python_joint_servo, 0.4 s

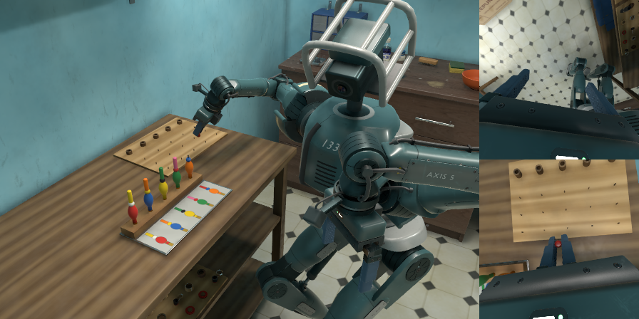R joints 126 108 -112 135 -118 97 68, 323 -483 112, 35 -36 -86, -71 -70 1, 11. L joints 25 126 1 117 133 -98 23, 270 379 281, 0 0 -100, 0 -100 0, 110. Torso joints 243. Base. Camera 611 828 822, -27 -80 -53, -94 33 -2
right.servo_j([2.206, 1.893, -1.954, 2.357, -2.058, 1.695, 1.186])
right.gripper.move(0.011)
left.servo_j([0.430, 2.207, 0.020, 2.046, 2.323, -1.706, 0.394])
left.gripper.move(0.110)
torso.move(0.243)
base.move(0.000, 0.000, 0.000)

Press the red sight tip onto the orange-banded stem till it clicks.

right.servo_j([2.223, 1.572, -1.964, 2.419, -1.903, 1.693, 1.446])
right.gripper.move(0.000)
left.servo_j([0.431, 2.205, 0.017, 2.048, 2.322, -1.705, 0.394])
torso.move(0.245)
